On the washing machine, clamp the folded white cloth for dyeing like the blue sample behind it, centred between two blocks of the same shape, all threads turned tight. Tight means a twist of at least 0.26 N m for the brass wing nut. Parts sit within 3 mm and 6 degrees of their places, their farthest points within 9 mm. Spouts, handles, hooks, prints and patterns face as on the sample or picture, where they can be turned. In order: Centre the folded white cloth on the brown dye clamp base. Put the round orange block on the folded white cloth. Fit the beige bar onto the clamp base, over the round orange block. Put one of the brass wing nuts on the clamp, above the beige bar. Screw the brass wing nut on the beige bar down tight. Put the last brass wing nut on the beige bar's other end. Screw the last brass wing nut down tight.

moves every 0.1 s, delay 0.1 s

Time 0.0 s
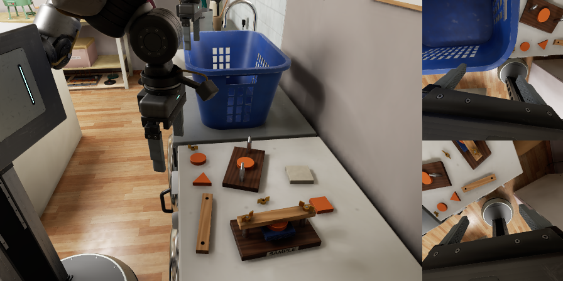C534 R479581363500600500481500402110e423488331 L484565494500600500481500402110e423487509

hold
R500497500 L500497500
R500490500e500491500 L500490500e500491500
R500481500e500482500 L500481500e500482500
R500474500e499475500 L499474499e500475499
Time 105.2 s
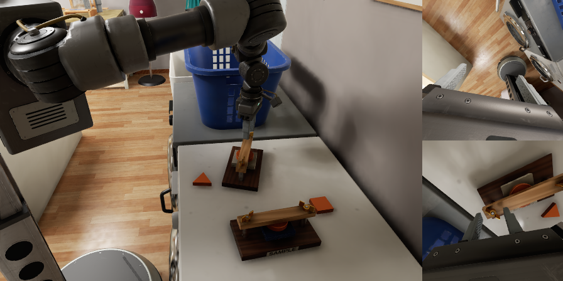C534 R531627450500600500468500405046e522524398 L380548568500600500567500425110e330471528

R500500500500491500460
R500500499500499500468
hold
hold
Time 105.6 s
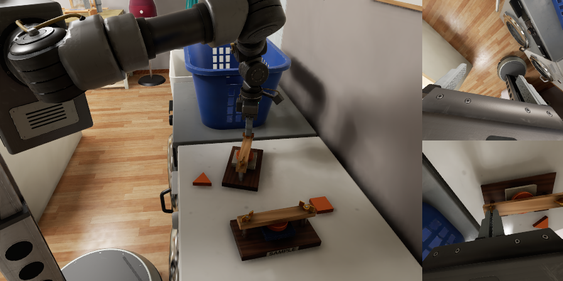C534 R531627450500600500483500401003e521523399 L380548568500600500567500425110e330471528

R500500500500513500500
R500500500500534500500
R500500500500551500500
R500500500500558500500
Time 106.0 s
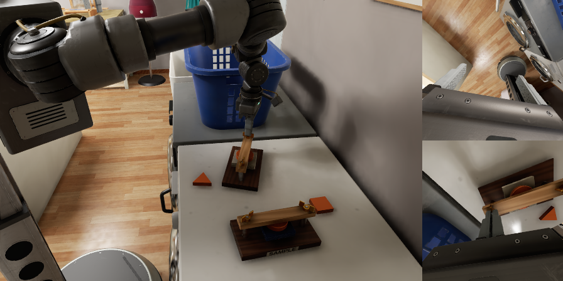C534 R531627450500600500456500410002e522524398 L380548568500600500567500425110e330471528

R500500500500559500500
R500500500500559500500
R500501500500559500500
R500504500500560500500
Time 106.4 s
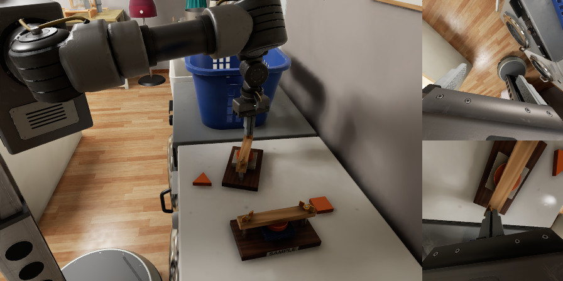C534 R531627450500600500405500469002e523529396 L380548568500600500567500425110e330471528

R500505500500560500500
R500507500500560500500
R500508500500559500500e502514497
R500508500500559500500e501506499
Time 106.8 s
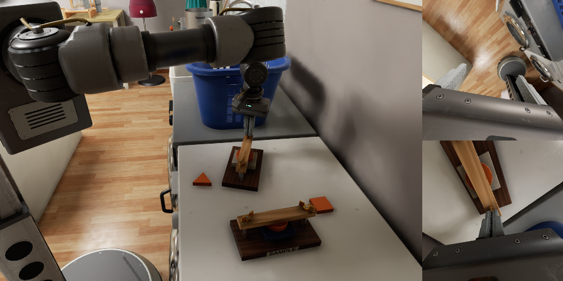C534 R531627450500600500412500548002e524535394 L379548567500600500567500425110e330471528

R500508500500560500500e500505500
R500508500500559500500e501500500
R500508500500557500500e500504500
R500508499500551500500e500506499
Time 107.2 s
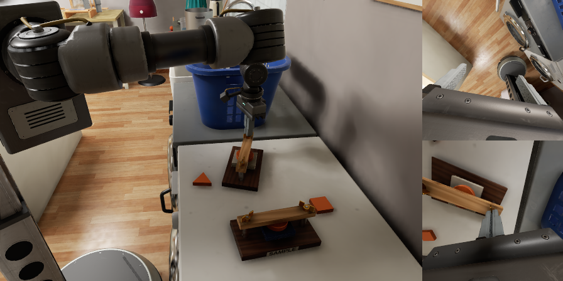C534 R531627450500600500474500596002e524535394 L379548567500600500567500425110e330471528

R500508499500546500500e501503499
R500508499500544500500e500502500
R500508499500535500500
R500508499499519501500
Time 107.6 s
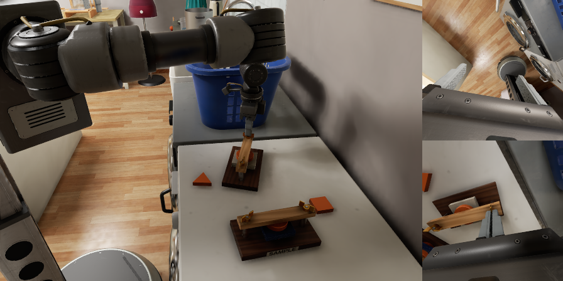C534 R531627450501600501535499594002e524535394 L379548567500600500567500425110e330471528

hold
hold
R500508500500501500500
hold
hold
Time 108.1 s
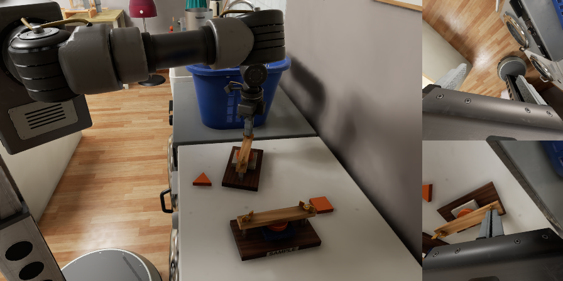C534 R531627450500600500544500590002e524536394 L379548567500600500567500425110e330471528

R500504499
R500501499
hold
R500501499500500500519
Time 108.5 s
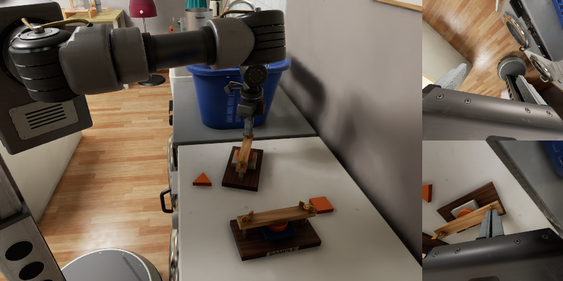C534 R531627450500600500544500590002e524536394 L379549568500600500567500425110e330471528

hold
R499500500
hold
R500498501
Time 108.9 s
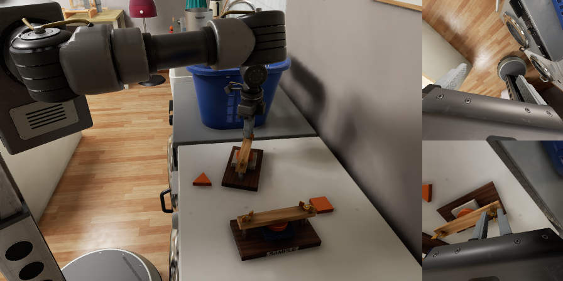C534 R531627449501600500544500590021e524536393 L380548568500600500567500425110e330471528

R500491500e499489501
R498482499500500500540e499480499
R486475495500500500540e500477493
R472474491500500500540e500474489
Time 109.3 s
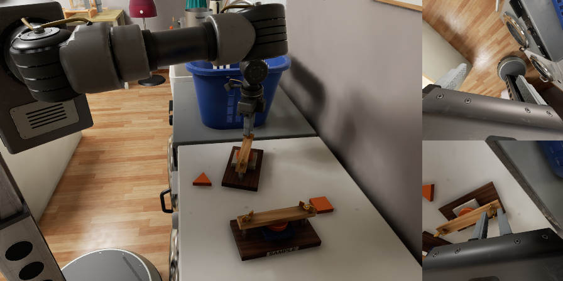C534 R531624450501600500544500590021e524532393 L380548568500600500567500425110e330471528

R461481488500500500536e499476491
R456489486
R458497487
R464499488
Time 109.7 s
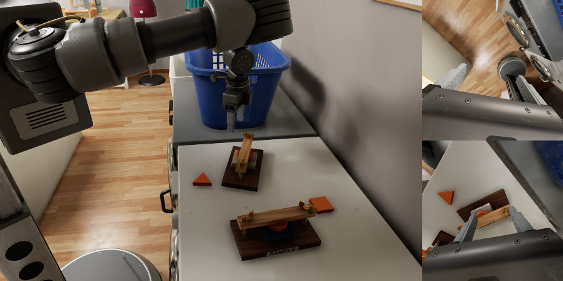C534 R517616446501600501544499590070e524523390 L379548568500600500567500425110e330471528

R473501492
R480501494
R489501496
hold
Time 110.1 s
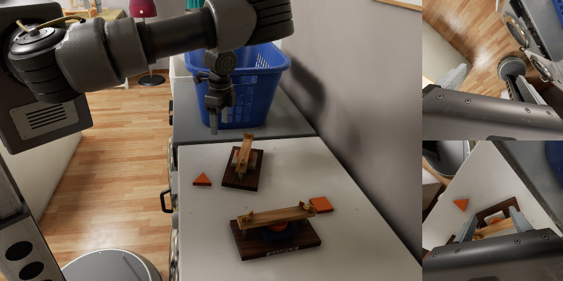C534 R506616442501600501544499590070e524523389 L380548568500600500567500425110e330471528

hold
R500500500
hold
hold
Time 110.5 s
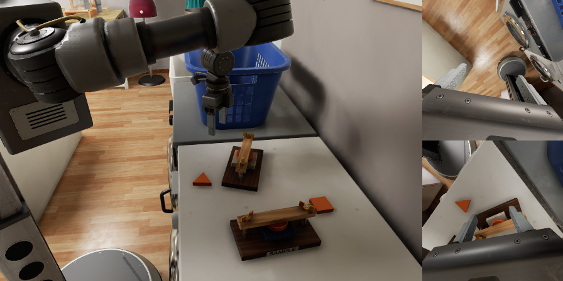C534 R505616442500600500544499590070e524523389 L380548568500600500567500425110e330471528

hold
hold
hold
hold
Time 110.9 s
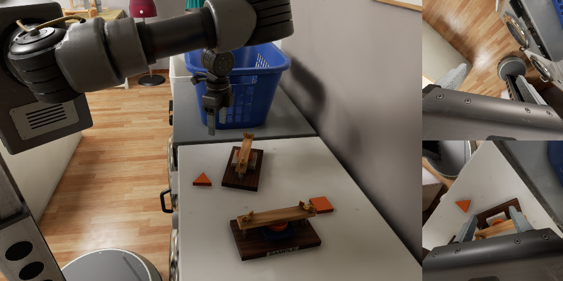C534 R505616442500600500544499590070e524523389 L380548568500600500567500425110e330471528

done
